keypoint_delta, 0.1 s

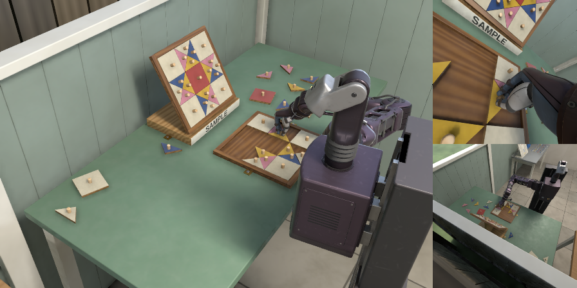R 241 978 1290, 0 100 0, -57 0 83, 4, tips 13 28 105, 20 45 106, 5 45 106, -8 35 50, -18 34 45. Base. Camera 1011, 0 63 78, 100 -1 0

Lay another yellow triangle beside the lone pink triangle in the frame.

R500501500496500504502500497t500502500i500499500m500499500r500499501l500500500
